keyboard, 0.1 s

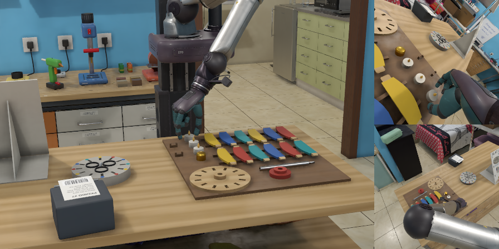R -10 528 1570, -1 100 0, -84 -1 -54, 28, tips 15 17 124, 15 77 126, 6 43 74, -10 40 66, -21 39 60. Base. Camera 561, -1 30 95, 100 3 0

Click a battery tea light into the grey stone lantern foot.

> f2
